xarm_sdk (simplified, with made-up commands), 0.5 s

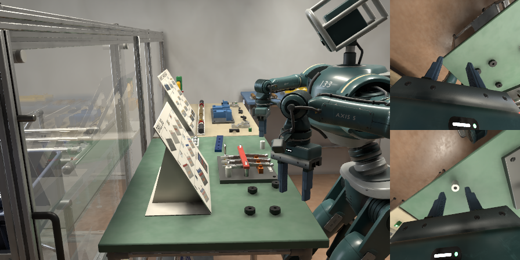R 247 -384 75, 0 0 -100, 35 94 0, 46. L 297 402 133, 0 0 -100, 62 -79 0, 56. Base. Camera 506 1224 493, 3 -97 -24, -100 -2 -4
right.set_servo_cartesian([246.9, -383.9, 74.9, 179.9, 0.2, 159.6])
right.set_gripper_position(358)
left.set_servo_cartesian([297.1, 402.3, 133.2, -179.9, -0.2, 38.3])
left.set_gripper_position(432)
base.move(0.0, 0.0, 0.0)

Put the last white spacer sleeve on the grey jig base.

right.set_servo_cartesian([247.3, -383.1, 65.6, 180.0, 0.3, 159.5])
left.set_servo_cartesian([297.0, 402.2, 133.2, -179.9, -0.2, 38.3])
base.move(0.0, -0.1, 0.0)
